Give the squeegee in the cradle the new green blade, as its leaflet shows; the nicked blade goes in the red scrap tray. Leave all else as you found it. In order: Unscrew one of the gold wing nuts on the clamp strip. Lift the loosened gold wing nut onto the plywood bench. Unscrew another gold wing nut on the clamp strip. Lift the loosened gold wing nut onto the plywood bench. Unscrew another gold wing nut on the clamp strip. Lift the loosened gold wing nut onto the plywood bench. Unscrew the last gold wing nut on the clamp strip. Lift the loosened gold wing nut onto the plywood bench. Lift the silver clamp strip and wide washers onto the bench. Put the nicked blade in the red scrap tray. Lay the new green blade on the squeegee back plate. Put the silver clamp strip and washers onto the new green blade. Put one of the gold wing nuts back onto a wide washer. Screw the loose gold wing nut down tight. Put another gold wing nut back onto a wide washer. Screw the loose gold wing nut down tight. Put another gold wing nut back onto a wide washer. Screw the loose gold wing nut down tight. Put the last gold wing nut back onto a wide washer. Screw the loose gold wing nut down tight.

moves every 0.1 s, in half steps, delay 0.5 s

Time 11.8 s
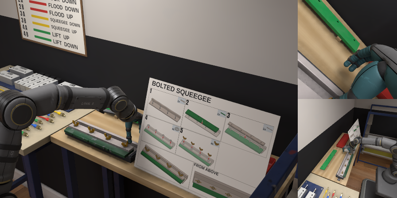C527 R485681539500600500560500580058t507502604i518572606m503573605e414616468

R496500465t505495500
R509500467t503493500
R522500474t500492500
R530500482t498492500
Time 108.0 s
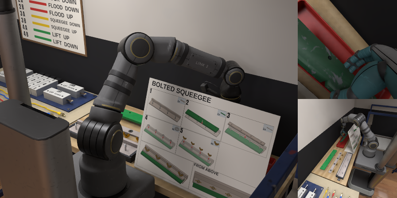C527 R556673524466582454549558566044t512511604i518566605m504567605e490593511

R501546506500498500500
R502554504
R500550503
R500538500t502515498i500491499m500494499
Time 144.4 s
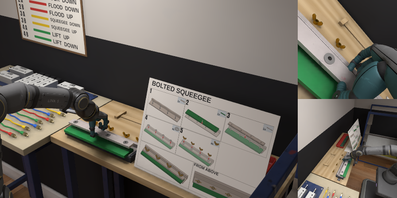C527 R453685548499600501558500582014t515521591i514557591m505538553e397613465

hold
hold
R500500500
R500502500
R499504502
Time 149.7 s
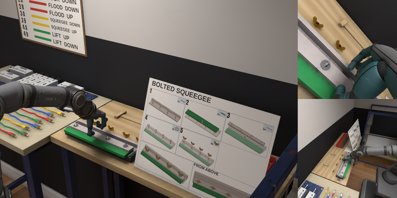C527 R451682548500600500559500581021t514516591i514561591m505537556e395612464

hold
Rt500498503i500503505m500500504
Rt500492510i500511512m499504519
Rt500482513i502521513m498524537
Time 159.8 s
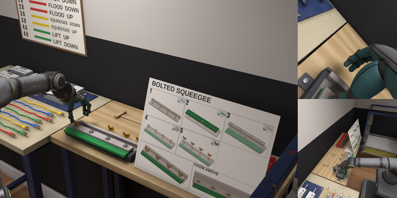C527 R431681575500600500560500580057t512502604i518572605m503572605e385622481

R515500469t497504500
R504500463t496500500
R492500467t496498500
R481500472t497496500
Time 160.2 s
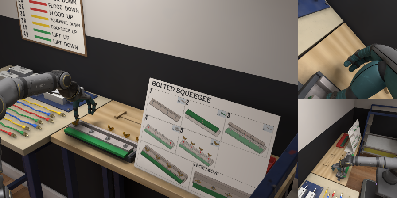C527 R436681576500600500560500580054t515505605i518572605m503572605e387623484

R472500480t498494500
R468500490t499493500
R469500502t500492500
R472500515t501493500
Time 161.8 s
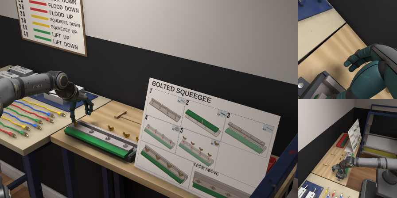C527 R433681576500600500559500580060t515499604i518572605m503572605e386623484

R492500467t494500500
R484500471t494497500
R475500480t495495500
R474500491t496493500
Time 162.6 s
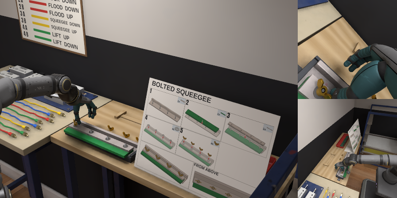C527 R436681569500600500560500580047t512513604i518572605m503572605e387619478

Rt502501500
Rt502502500
hold
R501498498
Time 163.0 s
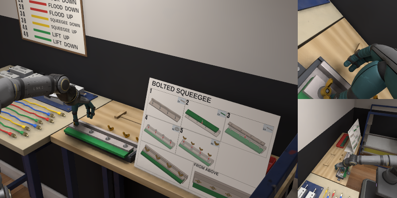C527 R436681570500600500560500580054t510505604i518572605m503572605e387619478

R493498490
R481498482
R472498485
R467498494
R470500508
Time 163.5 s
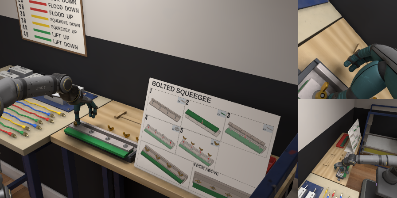C527 R437681571500600500560500580054t512505604i518572605m503572605e388620480

R476500520
R488500531t504498501
R498500533
R511500533t506501501
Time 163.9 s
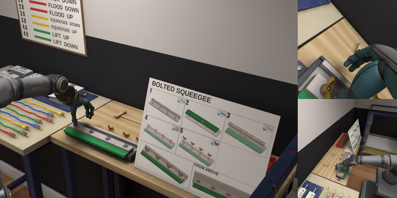C527 R434681568500600501560499580052t511508604i518572605m503572605e386619477

R519500528
R528500520t505505500
R533500509t503507500
R535500496t501507500
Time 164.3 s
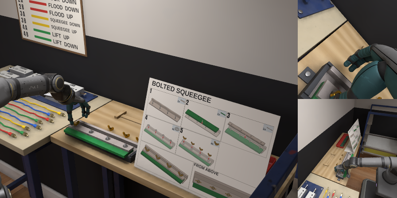C527 R430681572500600500559500580056t509504604i518572605m503572605e385620478

R532500486t499506500
R525500476t496505500
R515500469t495504500
R502500467t494502500
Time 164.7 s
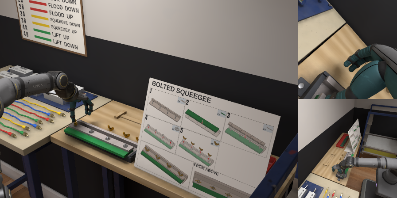C527 R433681576500600500559500580058t516502605i518572605m503572605e386623483

R492500467t494499500
R481500472t495497500
R473500479t496495500
R470500491t498493499e479496488
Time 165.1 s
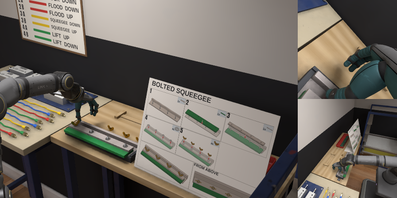C527 R438681574500600500560500580050t518509605i518572605m503572605e388622483

R469500502t500492499
R472498515t502492500
R478498524
R488500531t504495500
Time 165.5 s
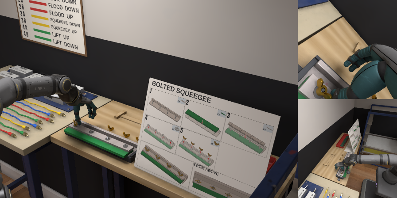C527 R436681568500600501560500580047t511513605i518572605m503572605e387618477

R498500533t505497500
R511500533t506500500
R522500528t507502501
R530500519t506504501
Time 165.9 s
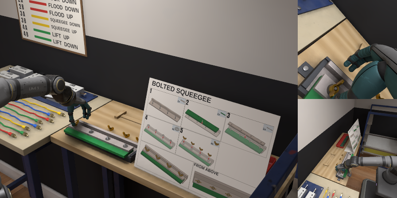C527 R431681569500600500560500580054t508506604i518572605m503572605e385619477

R535500510t504505501
R534498497t501508500
R530500485t499508500
R523500475t497508500
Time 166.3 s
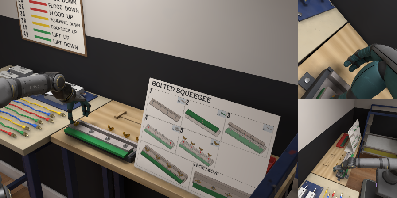C527 R431681575500600500559500580059t511501604i518572605m503572605e384622481

R515500469t495506500
R504500466t494503500
R493500465t493501500
R484500471t494498500
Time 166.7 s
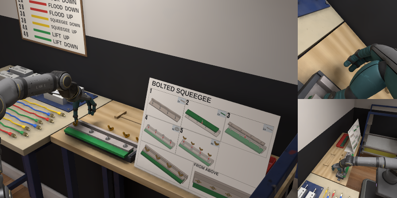C527 R436681576500600500560500580057t518503604i518572605m503572605e387623484

R475500480t495496500
R469500492t497494500
R467500501t499492500
R471500514t501491500
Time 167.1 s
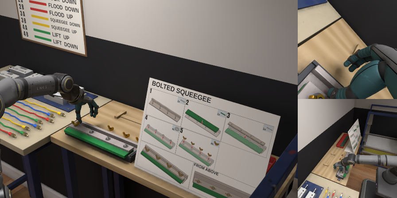C527 R438681571500600500560500580048t516512604i518572605m503572605e388621481

R480500520t503492500
R492500519t504494500
R504500512t506496500
Rt507499500
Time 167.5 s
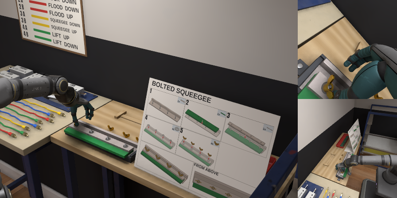C527 R433681568500600500560500580048t509512604i518572605m503572605e386618477

R505498503t507501500
hold
Rt506503501
Rt505504501
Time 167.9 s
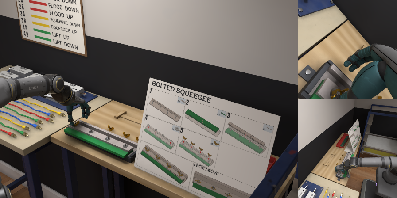C527 R430682571500600500559500580057t508503604i518572605m503572605e385619478

Rt505505501
R499500504t505505500
R500500510t504505500
R501500513t504506500
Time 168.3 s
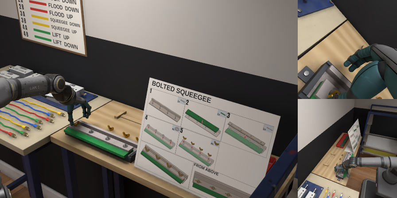C527 R431682571500600500559500580058t512502604i518572605m503572605e385620479

R503498517
R506498516
R510500514t503507500
R512500511t502507500
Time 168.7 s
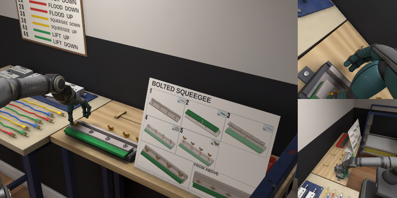C527 R431682571500600500559500580056t513504604i518572605m503572605e385620479

R514498508t500507500
R515498506t499507500
R517498504t498508500
R518498503t497508500
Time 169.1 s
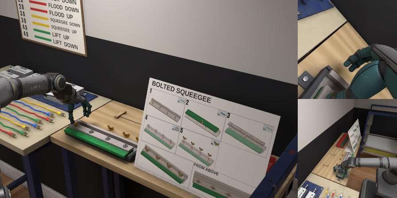C527 R431682574500600500559500580056t515504604i518572605m503572605e385621481

R519498501
R520498497t496509500
R521498495t495510500
R519498491t493510500
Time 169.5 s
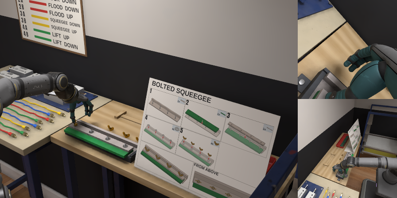C527 R433682575500600500559500580055t516504604i518572605m503572605e386622482

R503500500500500500500
Rt490509500
R500500503
Rt491507499
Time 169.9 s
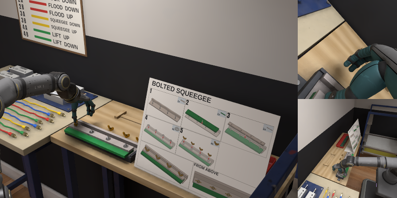C527 R435682575500600500560500580055t518505604i518572605m503572605e387622483

Rt492506499
hold
Rt492505499
R503498500
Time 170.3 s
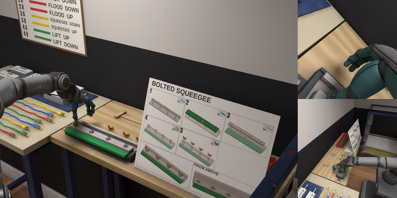C527 R434682575500600500560500580051t515508605i518572605m503572605e387622483

R497498500t492504499
R494498498
R492494494t494503499
R497478493t496502499
R506462495t500504500i500498500m500498500
R539460493t503507500i500493500m500492500
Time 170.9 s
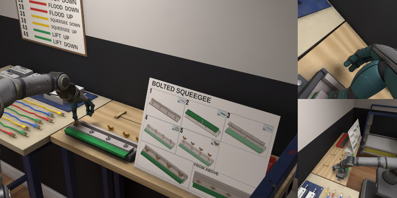C527 R434682575500600500560500580051t512509605i518572605m503572605e387622483

R574470489t504509501i500488500m500488500
R604484485t504504501i500488500m500488500
R615494484t502503500i500495500m500494500
R610516483t501501500i500499500m500499500
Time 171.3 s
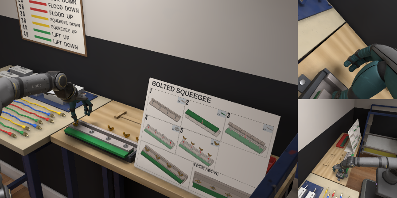C527 R432680575500600500560500580048t509511604i518572605m503572605e386622482

R594536486t501506499i500497499m500498499
R560550491t500500499i500498500m500499500
R530554496t500504499i500496499m500497499
R508540499t500499500i500499500m500499500
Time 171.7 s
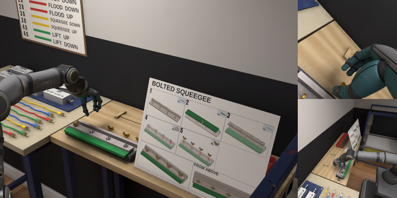C527 R445675573500600500560500580029t512519605i518560606m503560606e391621482

R501520498t500501500
Rt500505500i500497500m500499500
Rt500499500i500501500m500501500
Ri500501500
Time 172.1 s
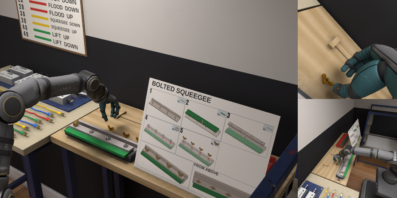C527 R461682570500600500560500580024t513522604i518558605m503558605e400624486

R500500500m500501500
R497514508500508500500
R496528517498516499500
R496540517498516499500
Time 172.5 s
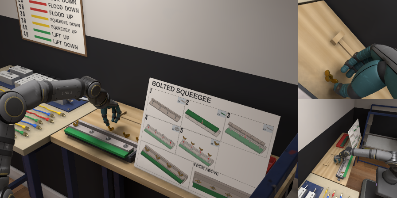C527 R461685570500600500560500580020t513524604i518556605m503557605e400625486

R497540510500510500500
R499528504
R500514500500502500500
hold
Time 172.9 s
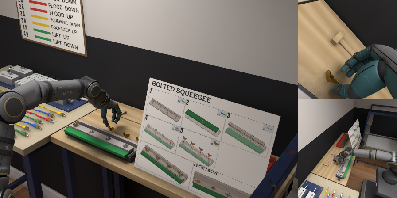C527 R460686571500600500562500579024t513521604i518557605m503558605e400625487

Rt500501500i500499500m500498500
Rt500503500i500496500m500495500
hold
Rt500503500i500496500m500495500
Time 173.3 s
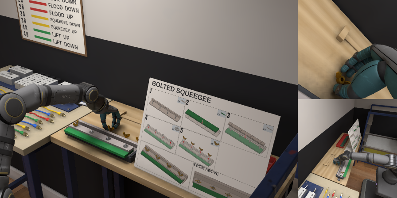C527 R460693573500600500566500575024t513521604i518558605m503558605e398628491

Rt500503500i500496500m500495500
Ri500496500m500495500
Rt500503500i500496500m500495500
Ri500496500m500495500
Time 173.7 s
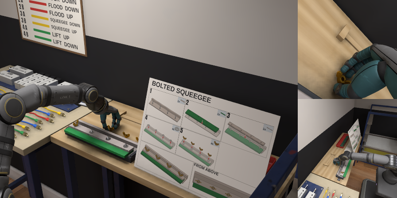C527 R460693573500600499567500574020t513523604i518556605m503555605e398629491

Rt500503500i500496500m500495500
Rt500498500i500495500m500499500
Rt500499500i500498500m500499500
Rt500504499i500498499m500498499
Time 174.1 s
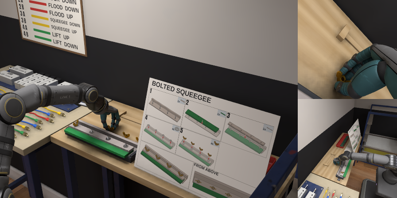C527 R460693573500600499567500574012t513526604i518551605m503549605e398629491

Rt500508499
Rt500505499i500500499
Rt500505499i499499499
Ri499498499m500498499
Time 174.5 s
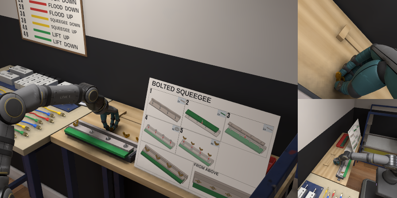C527 R460693573500600499567500574008t513526604i518547606m503546606e398629491

hold
hold
R501482498
R500460497
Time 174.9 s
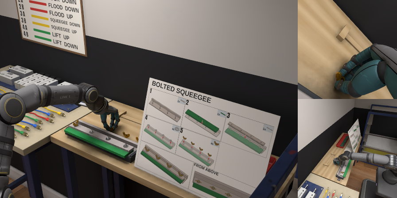C527 R460693573500600499567500574007t513527604i518548605m503546605e398629491

R493432490500498500500e490480480
R482418477500494500500e483468466
R465428453500492500500e474452440
R449450430500490500500e472442416
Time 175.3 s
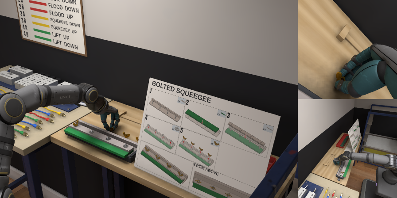C527 R460693573500600499567500574007t513527604i517548605m503546605e398629491

R440476418500490500500t500505499i500497500m501497499
R444492421500490500500
R457510443499492502500t500507498i500496499
R474520464i500495498m500496498
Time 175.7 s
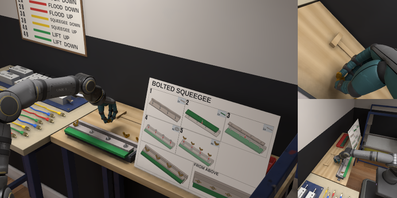C527 R458681571500600500565500576007t513527604i517548605m503546605e397625488

R489518485
Rt500505499i500498500m500496499
hold
Ri500498499
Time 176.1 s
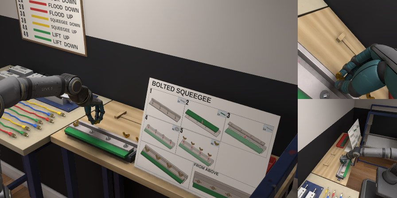C527 R446677556501600501560499580006t513528604i518547605m504546606e392614468

Ri500497499
hold
R503502500
hold
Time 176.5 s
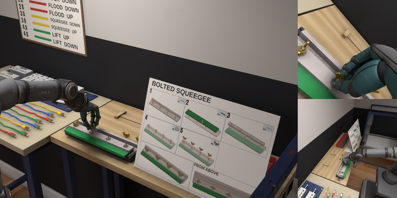C527 R445679554500600500559500580006t513528604i518547606m503545606e392613466

R503506500
R503508500
R503510500
R503508500
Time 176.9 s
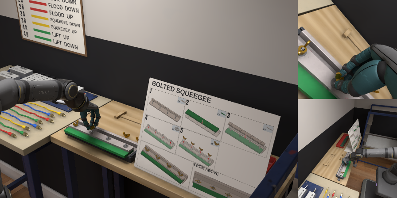C527 R445679554500600500559500580006t513527605i518547606m503545606e392613466

R503508500
R502506501
hold
Rt500507498
